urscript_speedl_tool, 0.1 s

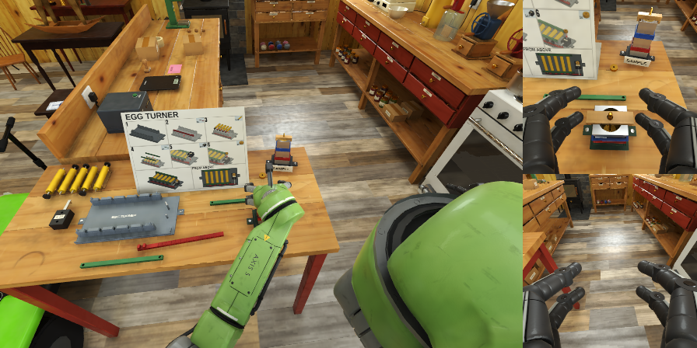R 543 604 482, -5 42 91, 100 0 6, 69, tips 18 -43 146, 18 43 146, -18 43 146, -18 -42 146. L 14 578 472, -10 64 76, 99 1 12, 72, tips 18 44 147, 18 -44 147, -18 -43 146, -18 43 146. Base. Camera 733, 0 73 68, 100 0 0

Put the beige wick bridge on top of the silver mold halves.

speedl(in_tool([0.000, 0.000, 0.000, 0.00, 0.00, 0.00]), a=5) # right
rq_move(115) # right
set_thumb([0.000, 0.000, 0.000]) # right
set_index([0.000, 0.000, 0.000]) # right
set_middle([0.000, 0.000, 0.000]) # right
set_ring([0.000, 0.000, 0.000]) # right
speedl(in_tool([0.045, 0.002, -0.072, 0.00, 0.00, 0.00]), a=5) # left
rq_move(101) # left
set_thumb([0.000, 0.030, -0.006]) # left
set_index([0.000, -0.028, -0.005]) # left
set_middle([0.000, -0.044, 0.000]) # left
set_ring([0.000, 0.033, 0.000]) # left
set_base([0.000, 0.000, 0.00])
